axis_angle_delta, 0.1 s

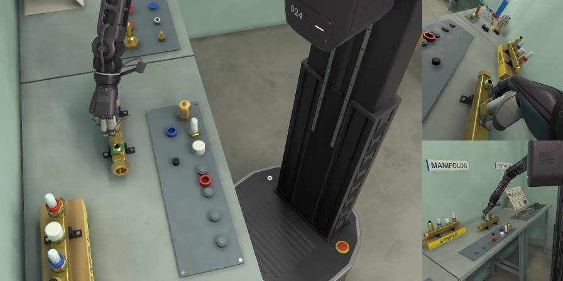R 455 -291 82, 1 -1 -100, 74 67 0, 38, tips 12 14 105, 20 65 105, 5 65 105, -8 34 55, -18 33 50. Base. Camera 786 499 1123, -38 -46 -80, -77 63 0

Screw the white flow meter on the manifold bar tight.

position: -0.1 -0.1 -0.1; rotation: 0.00 0.01 1.00 26.1; gripper: 3.8; thumb: 0.0 -0.1 0.0; index: 0.0 0.0 0.0; middle: 0.0 0.0 0.0; ring: 0.0 0.1 -0.1; little: 0.0 0.0 0.0
